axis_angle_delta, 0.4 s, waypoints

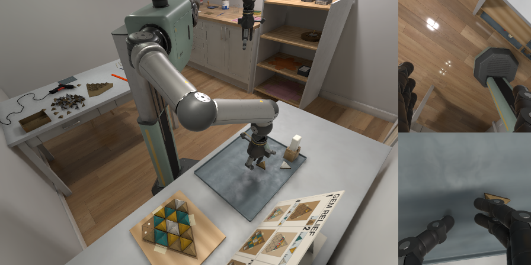R 502 -265 917, 1 4 -100, 58 82 4, 26, tips 0 -23 145, 23 21 146, 0 21 147, -23 102 129. L 367 423 1194, 0 0 -100, 0 -100 0, 126, tips 0 76 145, 23 -74 147, 0 -74 147, -23 -74 147. Base. Camera 465 -870 1653, -24 69 -68, 96 26 -7

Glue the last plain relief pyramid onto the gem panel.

right position: 4.4 4.4 -0.7; rotation: -0.61 0.09 0.79 3.3; thumb: 0.0 0.1 0.0; index: 0.0 0.0 0.0; middle: 0.0 0.0 0.0; ring: 0.0 0.0 0.0
left position: 0.0 0.1 0.0; rotation: -0.91 0.40 0.06 0.1
base: 0.0 0.0 0.0
